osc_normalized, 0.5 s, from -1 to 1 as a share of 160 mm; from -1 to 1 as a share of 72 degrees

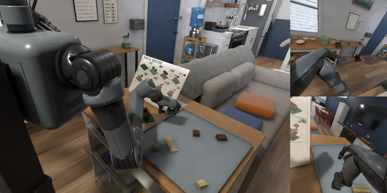R 507 -323 92, 25 -5 -97, 31 -94 13, 28, tips 17 16 107, 27 76 109, 6 44 75, -13 40 67. L 439 349 468, 66 -33 -67, -41 -91 5, 96, tips 17 13 122, 29 -106 123, 6 -107 125, -18 -107 121. Base. Camera -263 -501 617, 81 34 -48, 41 -91 4

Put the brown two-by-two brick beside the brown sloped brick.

[-0.081, -0.777, -0.181, 0.115, -0.020, -0.151, 0.42, 0.000, 0.000, 0.000, 0.000, 0.000, 0.000, 0.000, 0.000, 0.000, 0.000, 0.000, 0.000, 0.000, 0.000, 0.000, 0.000, 0.000, 0.000, -1.00, 0.000, 0.000, 0.000, 0.000, 0.000, 0.000, 0.000, 0.000, 0.000, 0.000, 0.000, 0.000, 0.000, 0.000, 0.000]
